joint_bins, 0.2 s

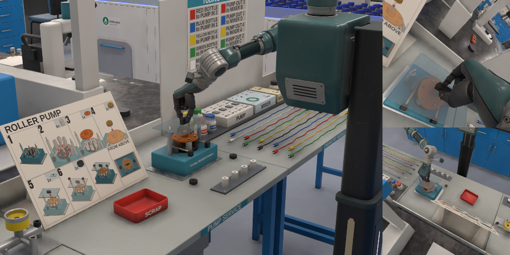R joints 78 45 -98 112 39 -69 81, 544 -93 166, 0 -1 -100, 100 -1 0, 1, tips 15 35 124, 16 58 126, 6 44 68, -10 40 59, -21 40 53. Torso joints 785. Base. Camera -528 1342 768, 55 -76 -33, -81 -59 0

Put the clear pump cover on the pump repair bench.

136 130 129 132 137 124 126 0 128 128 128 128 128 128 128 128 128 128 128 128 128 128 128 128 128 128 128
